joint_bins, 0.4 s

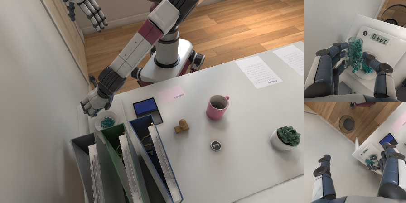R joints 159 23 46 100 -40 -74 -41, 511 -135 350, 0 0 -100, 0 100 0, 126, tips 0 -75 145, 23 74 147, 0 74 147, -23 74 147. L joints 116 -1 30 54 1 -36 -25, 742 -17 105, 21 -51 -84, -83 36 -43, 36, tips 0 25 144, 23 -25 147, 0 -28 147, -23 -7 144. Torso joints 162. Camera 969 422 729, -48 -31 -82, -45 89 -6

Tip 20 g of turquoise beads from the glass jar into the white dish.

128 128 128 128 128 128 128 255 128 128 128 128 128 128 128 128 128 128 128 128 140 106 110 120 107 104 124 43 128 128 128 128 128 128 128 128 128 128 128 128 128
